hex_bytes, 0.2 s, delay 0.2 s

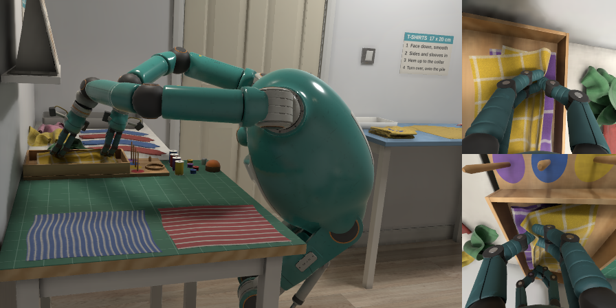R -379 363 1535, -32 95 7, 32 18 -93, 0, tips 0 -14 143, 12 -3 144, -12 -2 145. L -525 361 1496, -49 87 4, -31 -21 93, 0, tips 0 6 142, 12 -1 146, -12 -4 144. Base. Camera 412, 1 22 98, 100 -6 0

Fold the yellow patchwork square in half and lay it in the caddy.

7F77F4802800800800FFF8008008008008008008008008007FE80B805800800800FFF800800800800800800800800800800800800
